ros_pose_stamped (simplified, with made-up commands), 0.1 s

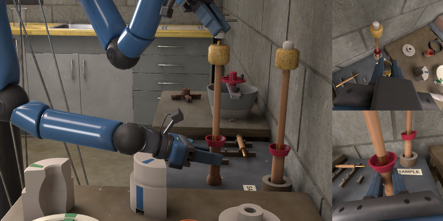R 615 -56 832, 82 51 -28, 53 -85 0, 25. L 613 -57 1151, 66 -28 -69, -39 -92 0, 21. Base. Camera 849 -1054 1244, -33 90 -28, 94 35 1
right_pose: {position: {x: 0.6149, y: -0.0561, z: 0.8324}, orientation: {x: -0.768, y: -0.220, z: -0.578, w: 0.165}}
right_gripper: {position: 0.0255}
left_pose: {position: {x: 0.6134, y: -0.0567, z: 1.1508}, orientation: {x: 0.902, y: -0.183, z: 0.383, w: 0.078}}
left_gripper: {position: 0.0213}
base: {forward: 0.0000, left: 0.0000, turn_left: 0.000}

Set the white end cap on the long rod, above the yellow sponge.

right_pose: {position: {x: 0.6143, y: -0.0564, z: 0.8299}, orientation: {x: -0.768, y: -0.220, z: -0.578, w: 0.165}}
right_gripper: {position: 0.0001}
left_pose: {position: {x: 0.6140, y: -0.0566, z: 1.1491}, orientation: {x: 0.902, y: -0.183, z: 0.384, w: 0.078}}
left_gripper: {position: 0.0000}
base: {forward: 0.0000, left: 0.0001, turn_left: 0.000}
